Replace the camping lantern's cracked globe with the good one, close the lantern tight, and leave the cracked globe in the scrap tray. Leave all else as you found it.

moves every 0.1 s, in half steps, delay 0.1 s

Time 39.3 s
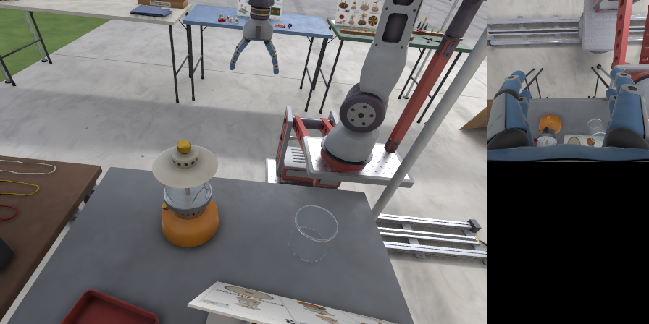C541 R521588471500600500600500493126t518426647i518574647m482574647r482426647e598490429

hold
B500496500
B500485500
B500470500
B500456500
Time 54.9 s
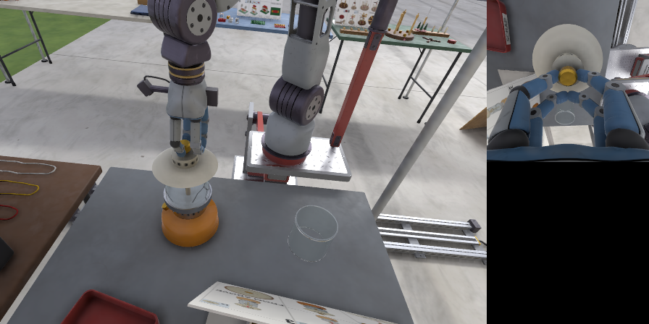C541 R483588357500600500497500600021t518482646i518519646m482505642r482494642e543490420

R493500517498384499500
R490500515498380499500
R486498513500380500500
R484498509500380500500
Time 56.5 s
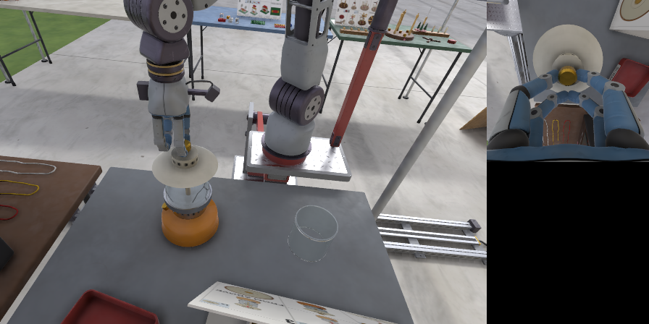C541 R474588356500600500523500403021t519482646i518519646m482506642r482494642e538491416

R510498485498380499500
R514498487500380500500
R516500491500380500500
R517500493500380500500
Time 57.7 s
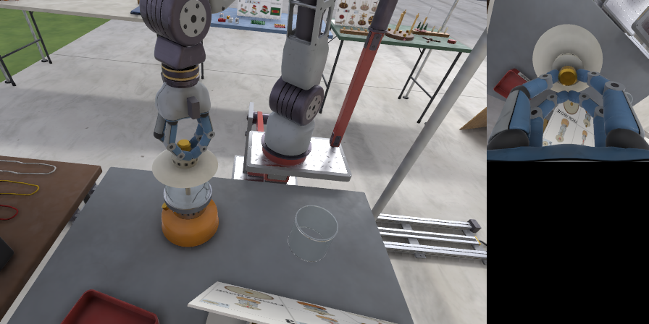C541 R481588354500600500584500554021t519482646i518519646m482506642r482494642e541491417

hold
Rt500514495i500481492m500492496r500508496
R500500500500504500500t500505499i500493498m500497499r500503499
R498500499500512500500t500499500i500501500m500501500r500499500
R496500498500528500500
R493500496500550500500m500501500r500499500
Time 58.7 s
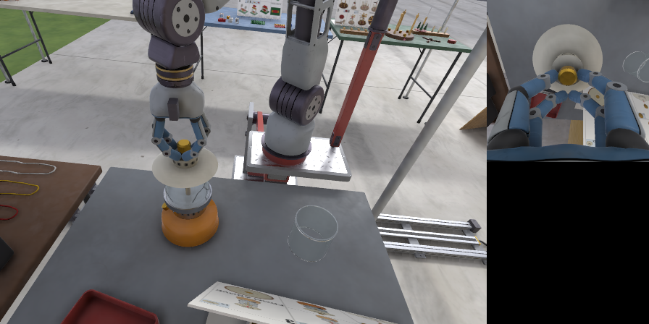C541 R478588353500600500598500482031t519477647i518523647m482511643r482489643e539491416

R483500507500620500500t500497500i500502500m500513503r500487503
R485500510500620500500t500501500m500508502r500492502
R488500514500620500500m500505501r500495501
R492500516500620500500
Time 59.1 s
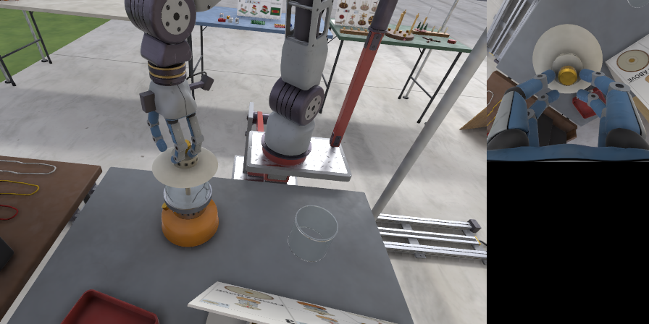C541 R475588355500600500552500414035t519474647i518526647m482524646r482476646e538491416

R495500518502618501500
R500500518503618499500
R502500517500620500500
R507500517500620500500
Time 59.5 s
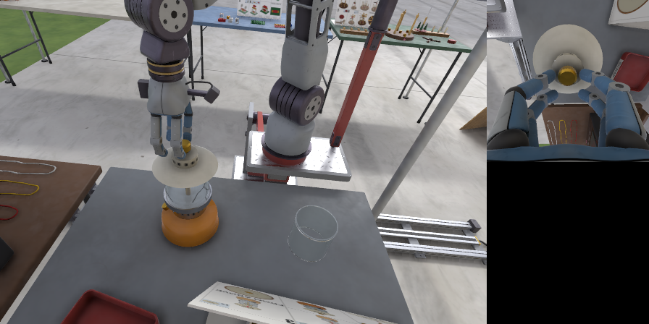C541 R474588359500600500471500404035t519475647i518526647m482525646r482475646e539491417

R509500516500620500500
R511500513500618500500
R515500510500620500500
R517500507500620500500
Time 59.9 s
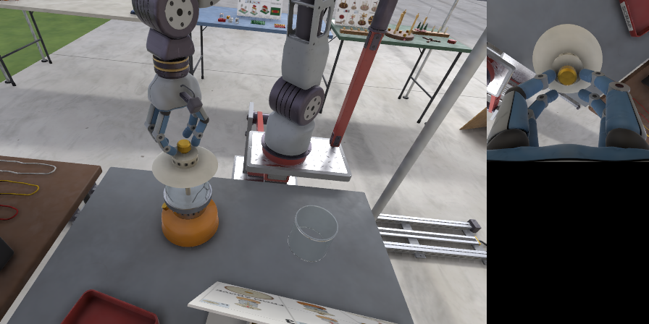C541 R477588361500600500409500458035t519475647i518526647m482525646r482475646e542490420

R519500503500620500500
R519498499502618501500
R518500496502618501500
R515500492500620500500
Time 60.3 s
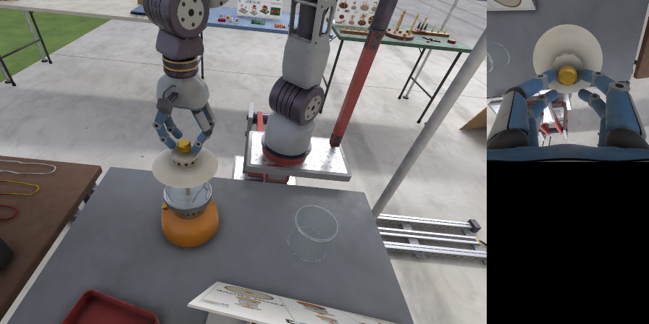C541 R480588361500600500408500539035t519475647i518526647m482525646r482475646e544490421

R515500490500620500500
R512500486500620500500
R508500484500620500500
R505500482500616500500
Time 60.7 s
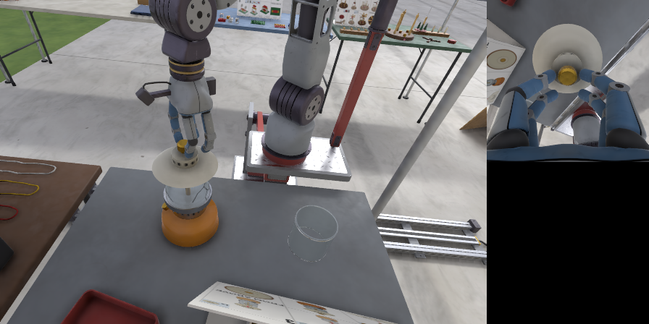C541 R483588359500600500468500595035t519475647i518526647m482525646r482475646e544490421

R501500485500596500500
R499500488500570500500
R500500496500538500500
R501500498500514500500
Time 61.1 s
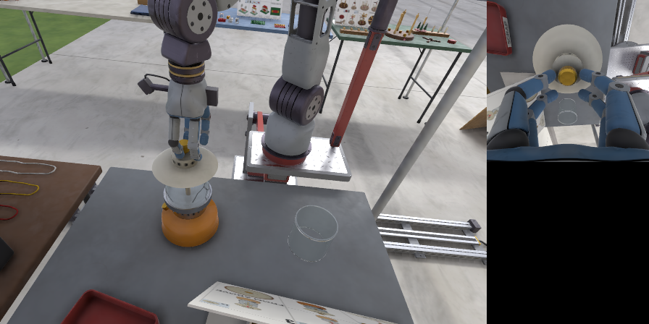C541 R483588356500600500519500598035t519475647i518526647m482525646r482475646e543490420

R500500500
hold
Rt500502500i500498500m500499501r500501501
Rt500505500i500494500m500496501r500504501
Rt500505500m500492500
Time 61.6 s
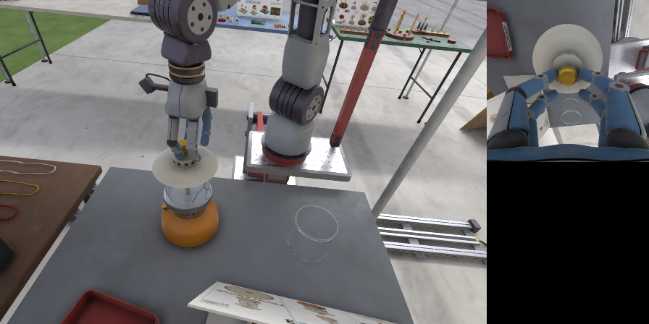C541 R483588356500600500520500598031t519477647i518524647m482524647r482476647e543490420

Rt500505500i500494500m500494500r500506500
Rt500505500i500497500m500494500r500506500
Rt500504499i500494498m500496499r500505498
Rt500510496i500484494m500487495r500513495
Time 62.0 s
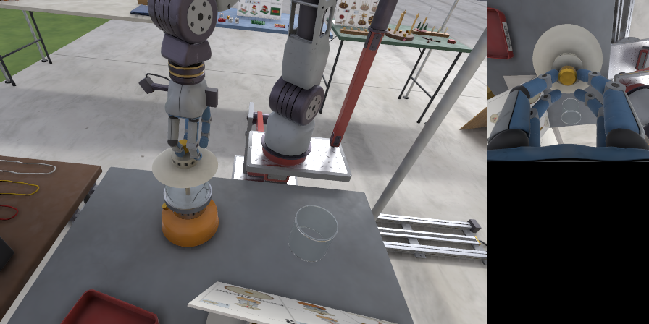C541 R483588356500600500520500598025t519480647i518521647m482516647r482483647e543490420

Rt500516493i500476489m500480490r500520490
R500500500500496500500t500517492i500474488m500481490r500519491
R500500504500478500500t500518492i500473488m500487494r500513494
R501500507500452500500t500518493i500473489
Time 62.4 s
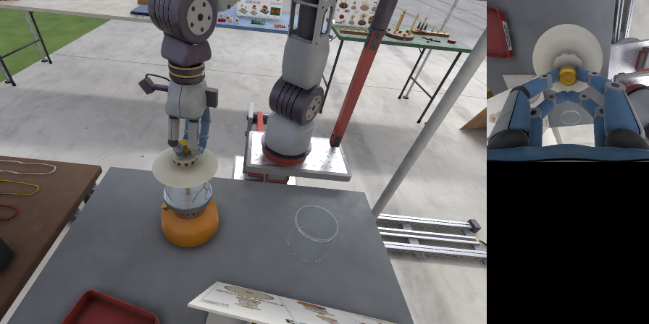C541 R483588357500600500514500599022t519482646i518519646m482505641r482494641e543490420

R498498512500420500500
R496498516500396500500
R493500517500382500500
R492500516500380500500
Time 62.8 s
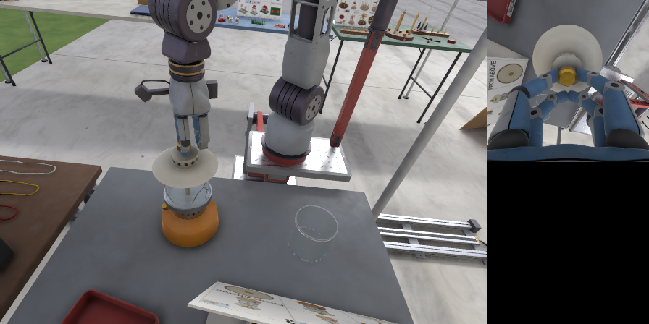C541 R482588360500600500450500587022t519481646i518519647m482505642r482494642e544490421

R486500513500380500500
R484500509500380500500
R483500507500378500500
R483500502500378500500
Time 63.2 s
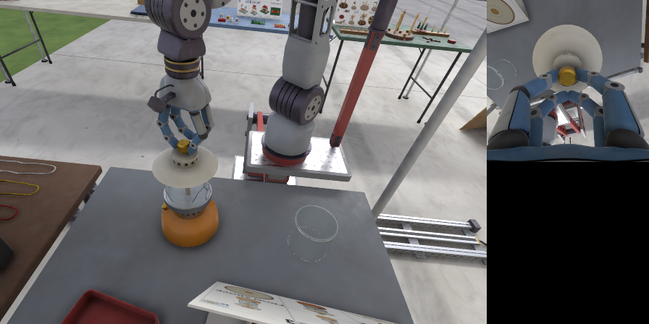C541 R479588362500600500402500520021t519481647i518519647m482505642r482494642e543490421

R482500500500380500500
R482500495500380500500
R484498492500380500500
R486500488500380500500
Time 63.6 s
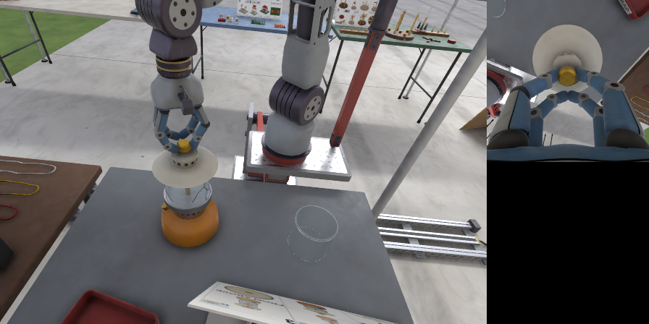C541 R476588361500600500420500440021t519481647i518518647m482505642r482494642e541490419

R489500487500380500500
R491500484500380500500
R496500482500378500500
R499500481500378500500
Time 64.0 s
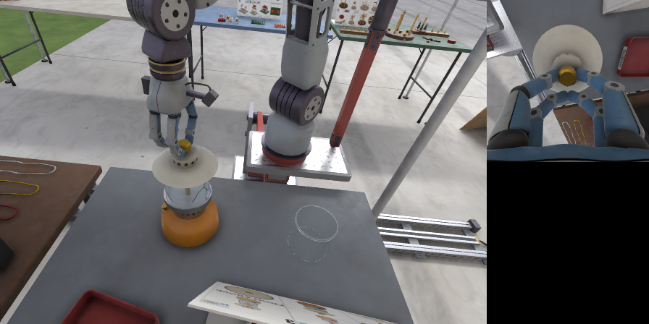C541 R474588358500600500491500400021t519481647i518519647m482505642r482494642e539491417

R502500483500380500500
R505500482500380500500
R508500484500380500500
R512500486500380500500
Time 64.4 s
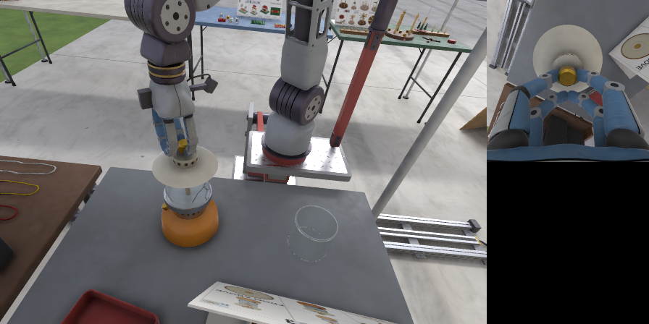C541 R475588354500600500569500427021t519481647i518519647m482505642r482494642e538491416

R515498490498380499500
R517498493498380499500
R517500498500380500500
R518500500500382500500
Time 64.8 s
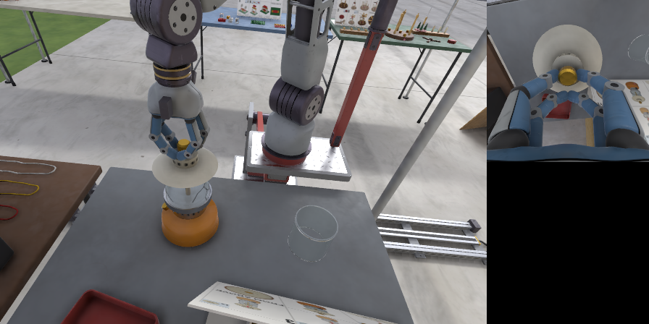C541 R479588353500600500600500503021t519482647i518519647m482505642r482494642e540491416

R515500501500402500500
R510500503500428500500
R506500501500462500500i501474489
hold
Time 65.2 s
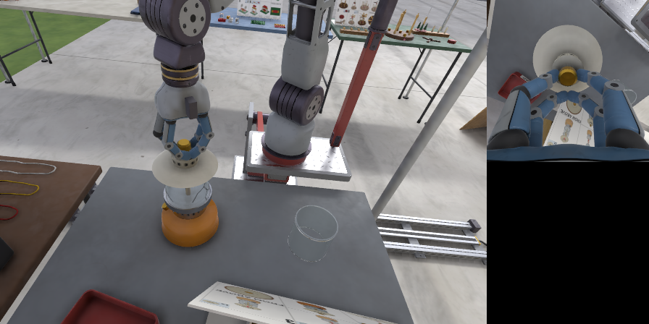C541 R481588354500600500585500553021t519482647i518519647m482505642r482494642e541491417

R501500498500498500500i501474489m500489495r500511495
Ri501474489
Rt499514495i501480492m500492496r500508496
R501500498498504499500t500505499i500493498m500497499r500503499
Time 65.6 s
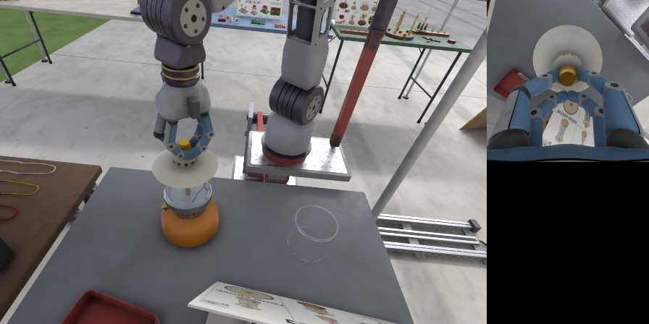C541 R481588354500600501584500554022t519482647i518519647m482505642r482494642e541491417

R499500497498512499500t500499500i500500501m500501500r500500499
R496500498500530500500i500501500r500499500
R493500496500552500500t500499500
R488500496500580500500i500500499m500501500r500499500
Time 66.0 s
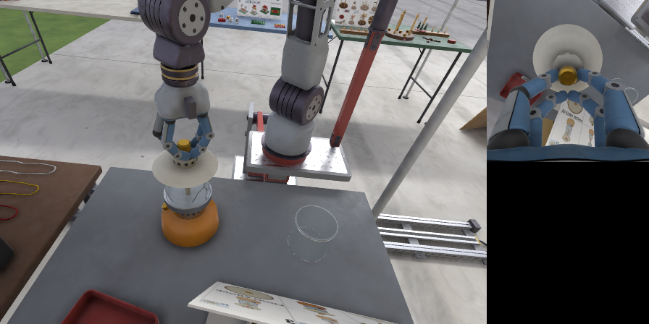C541 R480588353500600500593500537026t519479647i518521647m482507643r482492642e540491417

R485500499500604500500t500497500i500502500m500503500r500497500
R483500502500618500500t500493499i500506499m500511501r500490501
R482500504500620500500m500514503r500487503
R483500507500620500500t499497499i500503499m500513503r500488503
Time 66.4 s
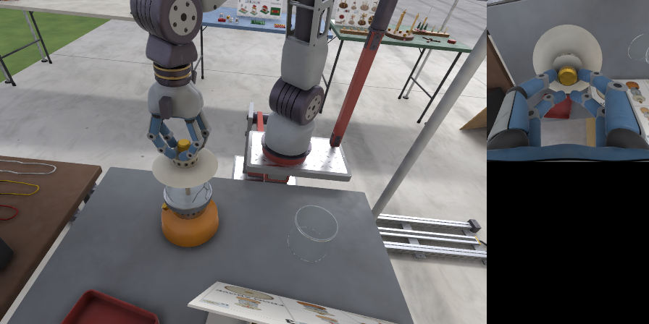C541 R477588353500600500592500461036t519474646i518525646m482516644r482484644e539491416

R485500510500618500500t499501500m500509502r500492502
R488500514502620501500i500499500m500505501r500495501
R492500516502620501500m500503501r500497501
R495500518500620500500r500498501
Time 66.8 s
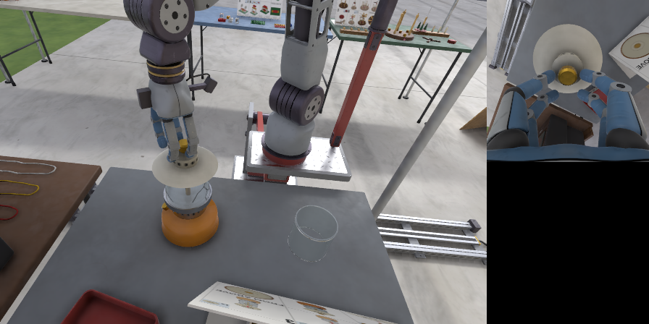C541 R474588356500600500533500405035t518474646i518526646m482524646r482476646e538491416

R500500518500618500500
R502500517500618500500
R507500517500620500500
R509500516500620500500
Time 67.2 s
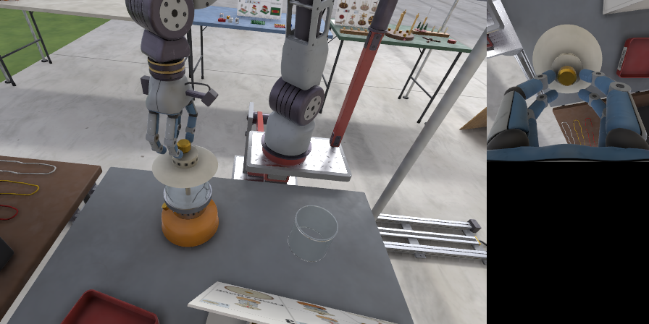C541 R475588359500600500452500412035t518475646i518525646m482525646r482475646e540491418

R511500513500620500500
R515500510500618500500
R517500507500618500500
R519500503500620500500
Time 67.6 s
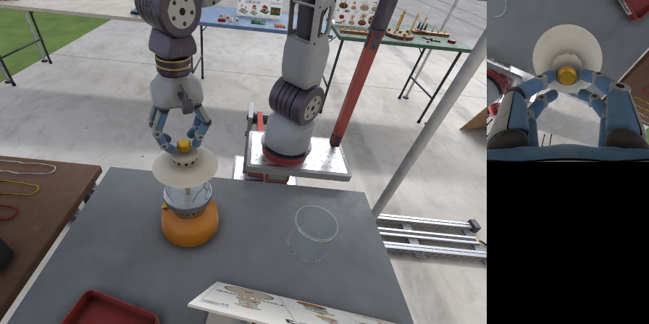C541 R478588362500600500403500477035t518475646i518525646m482525646r482475646e542490421

R519500499500620500500
R518500496500620500500
R515500492500620500500
R513500489500620500500
